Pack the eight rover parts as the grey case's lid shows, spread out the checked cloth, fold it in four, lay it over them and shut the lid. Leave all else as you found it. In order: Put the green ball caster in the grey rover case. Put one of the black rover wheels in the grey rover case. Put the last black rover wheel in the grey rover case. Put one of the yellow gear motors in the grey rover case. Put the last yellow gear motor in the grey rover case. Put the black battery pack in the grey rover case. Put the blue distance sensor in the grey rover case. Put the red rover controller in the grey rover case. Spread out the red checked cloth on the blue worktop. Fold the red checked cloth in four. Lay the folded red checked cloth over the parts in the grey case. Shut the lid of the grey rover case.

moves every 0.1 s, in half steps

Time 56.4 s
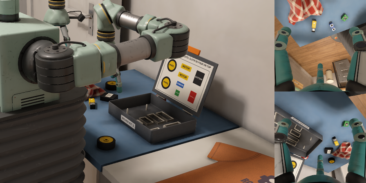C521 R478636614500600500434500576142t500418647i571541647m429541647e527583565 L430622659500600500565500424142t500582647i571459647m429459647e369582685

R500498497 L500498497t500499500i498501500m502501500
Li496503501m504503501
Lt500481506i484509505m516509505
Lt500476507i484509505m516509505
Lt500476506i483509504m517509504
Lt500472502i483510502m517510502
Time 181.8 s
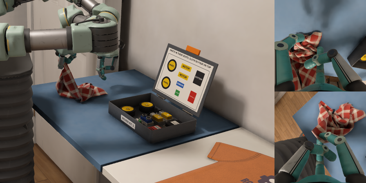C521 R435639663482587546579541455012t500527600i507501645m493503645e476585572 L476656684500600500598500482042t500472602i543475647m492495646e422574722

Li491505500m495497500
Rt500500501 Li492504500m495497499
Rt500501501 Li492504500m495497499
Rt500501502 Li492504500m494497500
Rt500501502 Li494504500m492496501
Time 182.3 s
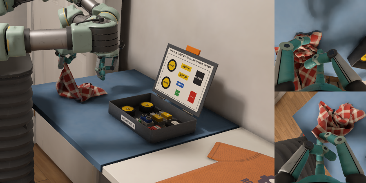C521 R435639663482587546579541455013t500528601i507501645m493503645e476585572 L476657684500600500598500482037t500472602i530483647m485491645e422574722

Lm492495502
Rt500499498 Lm492495501
Lm494496501
hold
hold
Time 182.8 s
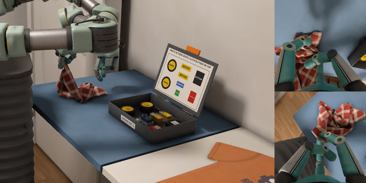C521 R435639663482587546579541455012t500527600i507501645m493503645e476585572 L476656684500600500598500482042t500472602i526485647m475485647e422574722

hold
hold
Rt500501501 L498502497500512500500
Rt500501502 L498508497500526500500
Rt500501502 L498514497502540499500
L498516497502548499500
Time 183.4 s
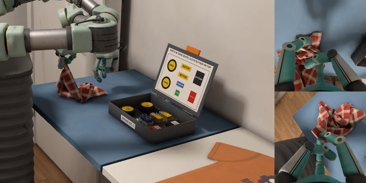C521 R435639663482587546579541455013t500528602i507501645m493503645e476585572 L476658684500600500595500469043t500472602i526485647m474485647e422575722

Rt500499498 L498518497502552499500
L498518497500554500500
L498520497500554500500
L499520496500554500500
L499520496500554500500
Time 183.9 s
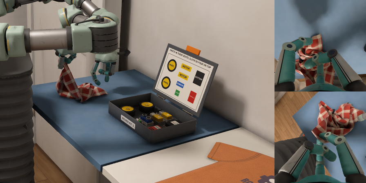C521 R435639663482587546579541455012t500527600i507501645m493503645e476585572 L476662683500600500579500439043t500472602i526485647m474485647e423576722

Rt500500501 L498520497500554500500
Rt500501501 L498524497500552500500
Rt500501502 L498530497499546498500
Rt500501502 L498536497499532498500
L498540497
